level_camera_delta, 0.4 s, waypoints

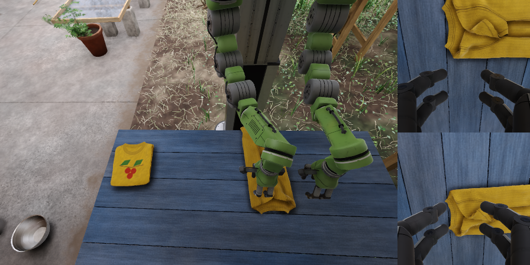R 187 748 252, -1 100 0, 5 0 100, 47, tips 18 -32 146, 18 32 147, -18 31 147, -18 -32 147. L 374 747 242, 0 100 0, 5 0 100, 47, tips 19 32 147, 18 -32 147, -18 -32 146, -18 32 147. Base. Camera 1750, -5 83 55, 100 6 0

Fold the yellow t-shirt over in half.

R500503496500500500499t500500500i500500500m500500500r500500500 L500503496500500500499t500500500i500500500m500500500r500500500 B500500500
